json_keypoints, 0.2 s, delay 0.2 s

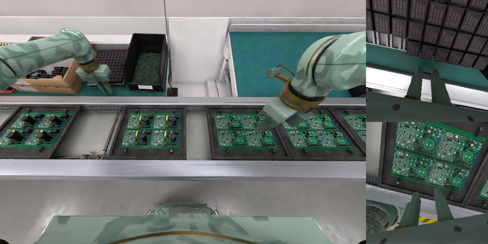R 400 -245 174, 0 1 -100, 48 -88 0, 25. L 657 366 84, 1 0 -100, 1 -100 0, 16. Base. Head 0 57. Camera 212 0 496, 54 0 -84, 0 -100 0
{"right": {"points": [399.5, -245.5, 293.8, 389.1, -224.8, 173.9, 410.8, -264.8, 173.8]}, "left": {"points": [655.8, 365.6, 203.5, 656.6, 347.5, 83.5, 656.4, 383.6, 83.5]}, "base": [0.0, 0.0, 0.000], "head": [0.002, 0.999]}

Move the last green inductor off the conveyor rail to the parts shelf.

{"right": {"points": [399.4, -245.8, 294.0, 389.0, -225.1, 174.0, 410.6, -265.1, 173.9]}, "left": {"points": [656.4, 364.6, 191.8, 657.2, 349.5, 71.8, 657.0, 379.6, 71.8]}}
